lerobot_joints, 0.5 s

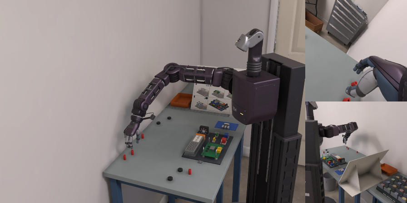R joints 98 43 -125 78 110 -27 -9, 602 -199 93, -1 1 -100, 83 56 -1, 43, tips 13 11 105, 20 67 106, 5 67 105, -8 34 55, -18 33 50. Torso joints 654. Base. Camera 975 1242 992, -29 -86 -41, -94 34 -5
{"j1.pos": 98.2, "j2.pos": 43.3, "j3.pos": -124.5, "j4.pos": 78.0, "j5.pos": 109.7, "j6.pos": -27.0, "j7.pos": -9.1, "grip.pos": 54, "thumb_x.pos": 13.0, "thumb_y.pos": 11.3, "thumb_z.pos": 104.7, "index_x.pos": 19.8, "index_y.pos": 67.4, "index_z.pos": 105.5, "middle_x.pos": 5.3, "middle_y.pos": 67.3, "middle_z.pos": 105.3, "ring_x.pos": -8.1, "ring_y.pos": 33.7, "ring_z.pos": 55.1, "little_x.pos": -17.9, "little_y.pos": 32.8, "little_z.pos": 50.1, "t1.pos": 654.0, "forward.pos": 0.0, "left.pos": 0.0, "turn_left.pos": 0.0}

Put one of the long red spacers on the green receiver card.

{"j1.pos": 93.4, "j2.pos": 36.2, "j3.pos": -124.9, "j4.pos": 67.8, "j5.pos": 90.3, "j6.pos": -25.4, "j7.pos": 24.2, "grip.pos": 54, "thumb_x.pos": 12.9, "thumb_y.pos": 11.6, "thumb_z.pos": 104.6, "index_x.pos": 20.0, "index_y.pos": 67.6, "index_z.pos": 105.5, "middle_x.pos": 5.3, "middle_y.pos": 67.3, "middle_z.pos": 105.3, "ring_x.pos": -8.2, "ring_y.pos": 33.7, "ring_z.pos": 55.2, "little_x.pos": -17.4, "little_y.pos": 33.0, "little_z.pos": 49.6, "t1.pos": 653.6, "forward.pos": 0.1, "left.pos": -0.1, "turn_left.pos": 0.0}
